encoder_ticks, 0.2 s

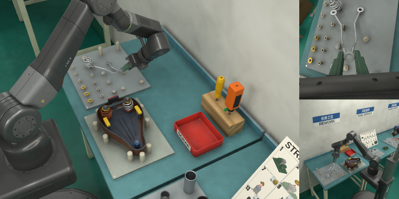R joints -21 63 64 42 75 -98, 539 283 89, -43 52 -74, 90 27 -33, 22. Torso joints 528. Base. Camera 145 -737 1002, 31 63 -72, 89 -45 -1
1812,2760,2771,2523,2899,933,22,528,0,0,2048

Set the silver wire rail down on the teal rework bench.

1760,2721,2737,2411,2923,1043,0,528,0,0,2048
